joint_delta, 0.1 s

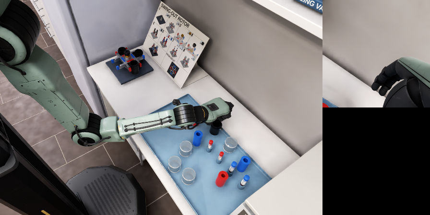R joints 32 5 99 28 -53 -32, 627 -218 121, 35 -3 -94, 93 -10 35, 61, tips 19 16 149, 31 96 150, 8 97 150, -14 48 80. Torso joints 684. Base. Camera 91 -565 949, 36 51 -79, 81 -59 -2

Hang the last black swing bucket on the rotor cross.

R501500494499509496499t500500500i500501500r500500499 B500500500
